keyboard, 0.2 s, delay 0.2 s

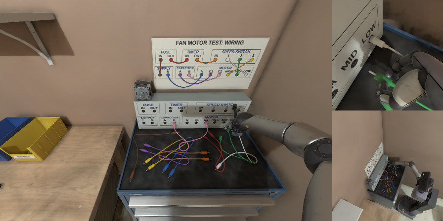R 342 527 493, -42 74 52, 87 48 1, 2, tips 15 29 90, 15 48 92, 6 38 53, -8 36 47. Base. Head 6 38. Camera 1530, 0 61 79, 100 0 0

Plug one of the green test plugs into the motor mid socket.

> w6 x1
